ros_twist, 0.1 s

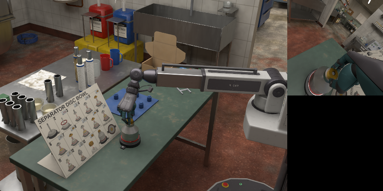R 680 348 136, -1 0 -100, 5 100 0, 23, tips 13 28 122, 24 66 123, 5 64 122, -8 28 68, -17 30 59. Base. Camera 96 1568 1077, 33 -80 -51, -92 -39 1

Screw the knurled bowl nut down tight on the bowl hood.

twist: {linear: {x: 0.000, y: 0.000, z: 0.000}, angular: {x: -0.01, y: 0.02, z: -1.90}}
gripper: {position: 0.008}
thumb: {thumb_x: 0.000, thumb_y: 0.000, thumb_z: 0.000}
index: {index_x: 0.000, index_y: 0.000, index_z: 0.000}
middle: {middle_x: 0.000, middle_y: 0.000, middle_z: 0.000}
ring: {ring_x: 0.000, ring_y: 0.002, ring_z: -0.010}
little: {little_x: 0.000, little_y: 0.000, little_z: 0.000}
cmd_vel: {linear: {x: 0.000, y: 0.000}, angular: {z: 0.00}}
